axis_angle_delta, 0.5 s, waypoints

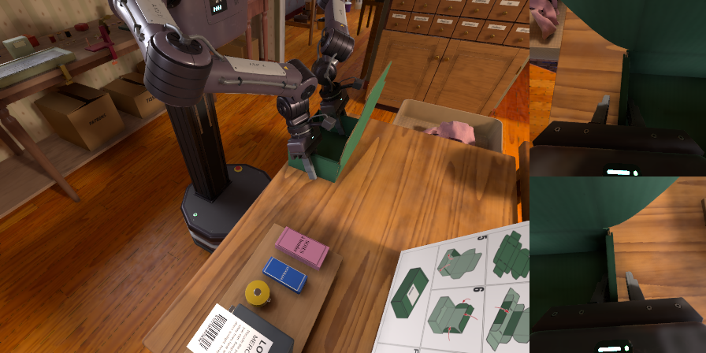R 484 -128 782, 43 -9 -90, -1 -100 9, 29. L 484 114 782, 43 8 -90, -1 -100 -10, 29. Base. Camera 655 -658 1324, -38 58 -72, 86 51 -4

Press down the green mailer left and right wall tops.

right position: 0.2 -0.3 -1.3; rotation: -0.46 -0.88 0.12 3.1; gripper: 2.8
left position: 0.2 0.4 -1.3; rotation: 0.44 -0.89 -0.14 2.8; gripper: 2.9
base: 0.0 0.0 0.0
